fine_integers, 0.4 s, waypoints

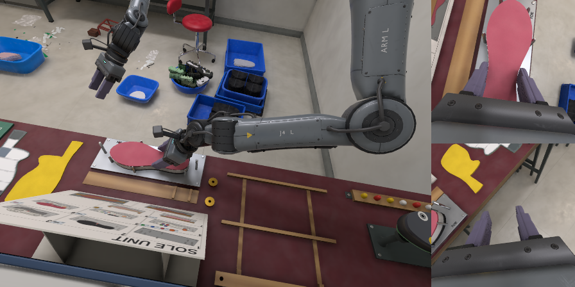R 482 -220 112, 70 0 -72, 0 -100 0, 47. L 439 108 54, 42 -47 -78, -75 -67 0, 54. Base. Camera 580 458 646, -44 -39 -81, -76 64 10
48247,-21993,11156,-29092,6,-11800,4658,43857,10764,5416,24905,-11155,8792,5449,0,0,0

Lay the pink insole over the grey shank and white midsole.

48251,-21990,11160,-29091,5,-11801,4658,43875,10772,5420,24896,-11150,8809,6749,-1,0,-3
